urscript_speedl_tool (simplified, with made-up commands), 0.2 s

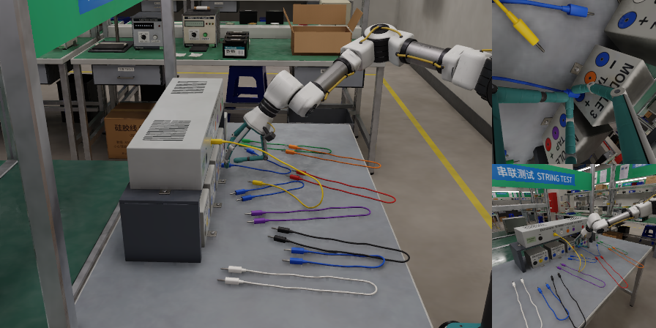R -61 639 1478, -58 81 3, -81 -58 4, 12, tips 0 -16 168, 9 -5 195, -9 -4 195. Base. Camera 1460, 0 40 92, 100 0 0

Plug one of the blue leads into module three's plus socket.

speedl(in_tool([0.002, 0.038, 0.016, 0.00, 0.00, 0.00]), a=5)
rq_move(225)
set_thumb([0.000, 0.000, 0.000])
set_index([0.000, 0.000, 0.000])
set_middle([0.000, 0.000, 0.000])
set_base([0.000, 0.000, 0.00])
